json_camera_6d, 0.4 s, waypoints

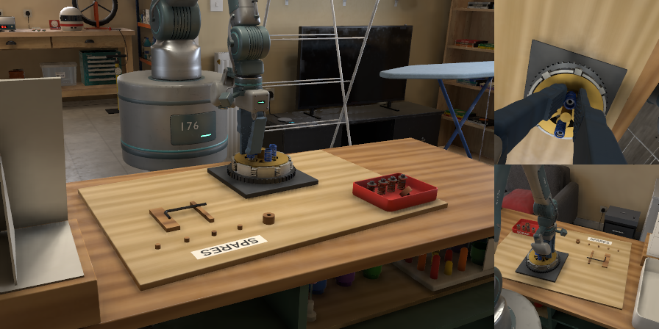R 1 -36 1179, -1 95 31, -50 -28 82, 17. Base. Camera 431, 1 -95 -32
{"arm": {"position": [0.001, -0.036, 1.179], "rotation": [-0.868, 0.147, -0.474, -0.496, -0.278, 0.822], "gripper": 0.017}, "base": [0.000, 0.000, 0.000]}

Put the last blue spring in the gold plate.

{"arm": {"position": [0.001, -0.031, 1.181], "rotation": [-0.868, 0.147, -0.474, -0.496, -0.277, 0.823], "gripper": 0.000}, "base": [0.000, 0.000, 0.000]}
